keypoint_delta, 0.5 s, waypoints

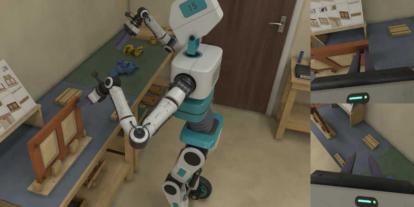R -218 814 1834, -62 74 -25, -38 -1 92, 44. L -369 926 1350, -72 64 25, 33 1 94, 13. Base. Camera 1194, 1 56 83, 100 -2 0

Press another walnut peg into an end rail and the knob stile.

R500500500 L501500500505500515495500486 B500500500
